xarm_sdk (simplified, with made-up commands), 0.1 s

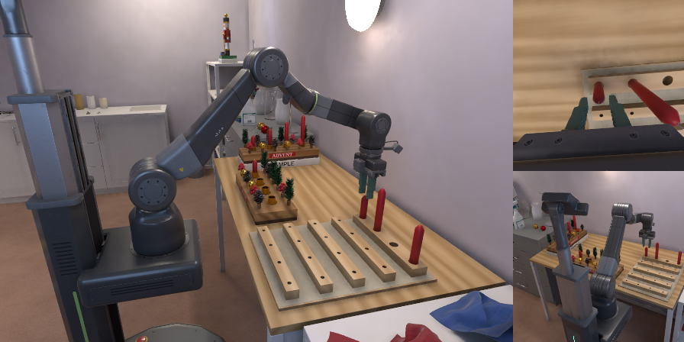R 711 12 126, 0 0 -100, 1 -100 0, 35. Base. Camera 163 -826 550, 20 92 -35, 97 -22 -1
arm.set_servo_cartesian([710.9, 12.1, 126.5, -180.0, 0.2, 0.3])
arm.set_gripper_position(267)
base.move(0.0, 0.0, 0.0)

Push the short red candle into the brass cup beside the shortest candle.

arm.set_servo_cartesian([711.0, 12.0, 104.6, -179.9, 0.2, 0.3])
arm.set_gripper_position(244)
base.move(0.0, 0.1, 0.0)
